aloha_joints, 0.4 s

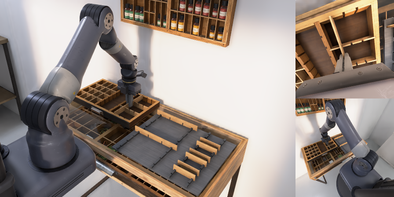R joints -12 59 73 0 48 12, 577 105 34, 0 -1 -100, 0 -100 1, 3. Torso joints 506. Base. Camera -343 -670 780, 70 50 -51, 60 -80 3
[-0.202, 1.037, 1.270, -0.007, 0.836, 0.211, 0.03, 0.506, 0.000, 0.000, 0.000]

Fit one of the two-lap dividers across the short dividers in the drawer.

[-0.203, 1.060, 1.269, -0.009, 0.810, 0.213, 0.00, 0.506, 0.000, 0.000, 0.000]
